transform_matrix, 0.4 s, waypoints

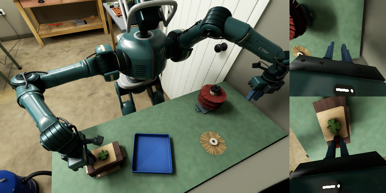R 416 -401 85, 1 10 -99, 100 -1 1, 15. L 473 383 127, 0 0 -100, 42 91 0, 24. Base. Camera 656 -275 638, -60 27 -75, 41 91 0
right matrix: 0.013 1.000 0.012 0.416 0.995 -0.014 0.103 -0.401 0.103 0.011 -0.995 0.085; gripper: 0.015
left matrix: -0.910 0.415 0.004 0.473 0.415 0.910 0.000 0.383 -0.003 0.001 -1.000 0.127; gripper: 0.024
base: 0.000 0.000 0.000

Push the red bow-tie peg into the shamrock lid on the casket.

right matrix: 0.014 1.000 0.013 0.418 0.995 -0.015 0.103 -0.401 0.103 0.011 -0.995 0.081; gripper: 0.000
